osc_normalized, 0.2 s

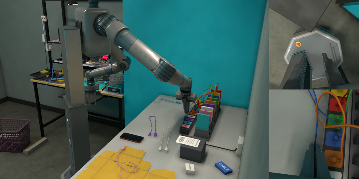R 579 -354 863, 28 24 -93, 64 -77 0, 2. L 85 328 736, -4 -23 -97, 99 -16 0, 40. Base. Camera -393 -1644 1605, 38 86 -35, 91 -41 0

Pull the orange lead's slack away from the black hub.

[-0.025, 0.018, 0.018, -0.005, 0.003, -0.007, 0.96, 0.000, 0.000, 0.000, 0.000, 0.000, 0.000, 0.37, 0.000, 0.000, 0.000]
